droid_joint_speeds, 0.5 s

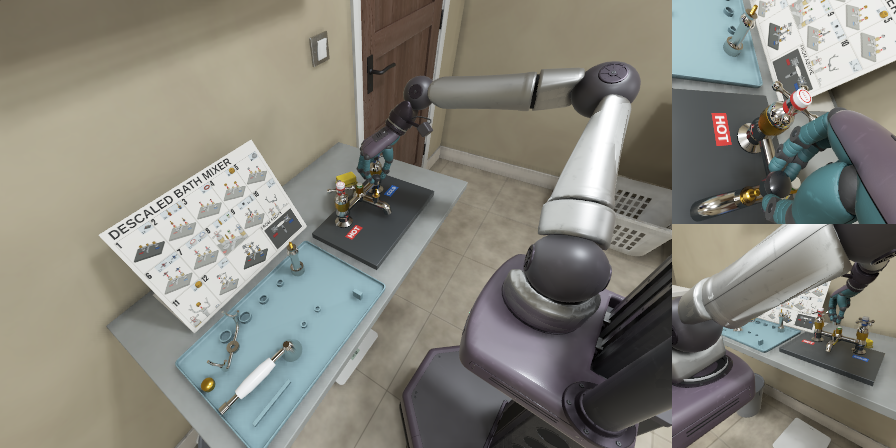R joints 76 60 84 93 -32 57 -51, 528 -113 974, 0 0 -100, 59 81 0, 18, tips 16 29 124, 23 63 126, 6 63 125, -10 43 56, -22 42 51. Torso joints 632. Base. Camera 121 470 1504, 50 -50 -71, -76 -65 -9

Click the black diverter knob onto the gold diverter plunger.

[-0.01, 0.04, -0.06, 0.04, -0.03, -0.07, -0.02, 0.96, 0.000, 0.000, 0.000, 0.000, 0.000, 0.000, 0.000, 0.000, 0.000, 0.000, 0.000, 0.000, 0.000, 0.000, 0.000, 0.000, 0.000, 0.000, 0.000]
